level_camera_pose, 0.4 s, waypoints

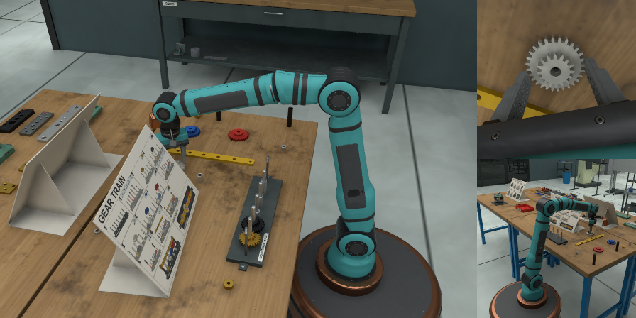R -233 935 1233, 0 100 0, -89 0 -45, 65. Base. Camera 1818, 0 60 80, 100 0 0
R442734558500600500411500455065 B500500500

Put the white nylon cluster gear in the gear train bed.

R442736558500600500411500454065
